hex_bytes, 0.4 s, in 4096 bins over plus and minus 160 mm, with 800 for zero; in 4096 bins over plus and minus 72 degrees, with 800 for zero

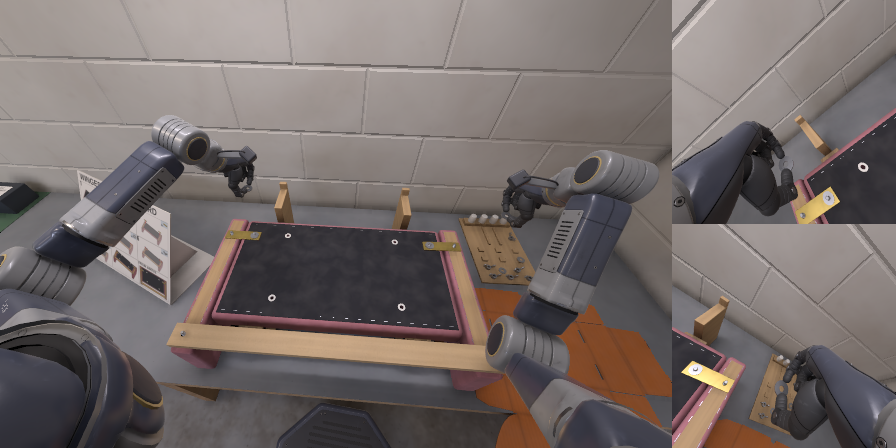R 411 436 412, 1 100 0, 16 0 99, 8, tips 17 30 107, 18 62 108, 7 44 67, -10 41 60, -21 40 54. L -236 438 514, 0 100 1, -16 1 -99, 8, tips 18 -30 107, 18 -63 109, 7 -44 68, -10 -41 60, -22 -40 54. Base. Camera 740, 0 75 67, 100 0 0

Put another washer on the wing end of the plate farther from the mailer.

7FB801802800800800F267F77FE7F47F87F27FE8008008008008008008008008008057FF7FF800800800F3F800800800800800800800800800800800800800800800714941898
